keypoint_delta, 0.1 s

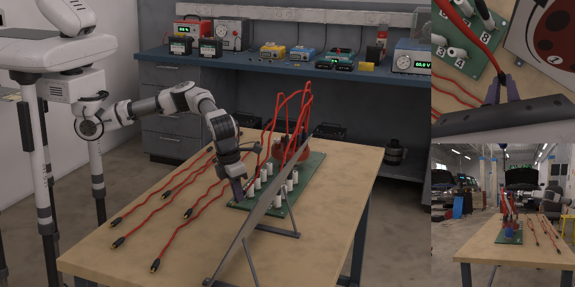R 68 664 1328, 22 97 8, 35 0 -94, 14. Base. Camera 1566, 0 35 94, 100 0 0

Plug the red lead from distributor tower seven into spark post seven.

R506502517543485500533485526 B500500500
